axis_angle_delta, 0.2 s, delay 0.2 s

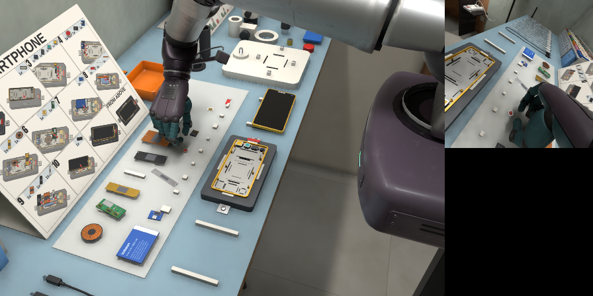R 527 -129 25, -13 1 -99, 0 100 1, 5, tips 18 33 106, 18 61 108, 6 44 74, -10 40 66, -21 39 60. Camera 189 556 674, 25 -71 -66, -94 -34 1

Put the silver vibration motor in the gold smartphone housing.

position: -0.2 0.2 -0.5; rotation: 0.06 -0.95 -0.31 0.4; gripper: 0.5; thumb: 0.0 0.0 -0.1; index: 0.0 -0.1 -0.1; middle: 0.0 0.0 0.0; ring: 0.0 0.0 0.0; little: 0.0 0.0 0.0
